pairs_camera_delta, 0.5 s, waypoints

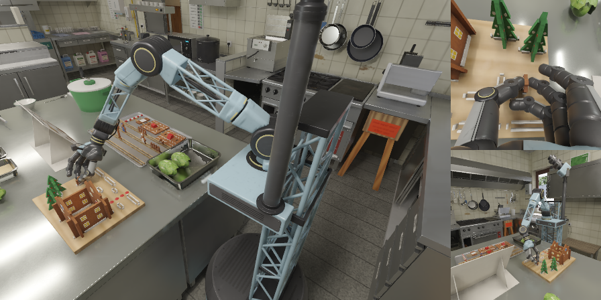R -684 125 1073, -46 89 5, -78 -43 46, 3, tips 0 -14 175, 30 33 178, 0 13 178, -30 -19 145. Base. Camera 794, 3 -82 -57

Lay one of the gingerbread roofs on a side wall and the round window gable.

position x=+0 y=+0 z=+0 grip=+16 thumb thumb_x=+0 thumb_y=-8 thumb_z=+0 index index_x=+0 index_y=+0 index_z=+0 middle middle_x=+0 middle_y=+9 middle_z=+0 ring ring_x=+0 ring_y=+0 ring_z=+0 | base forward=+0 left=+0 turn_left=+0.0
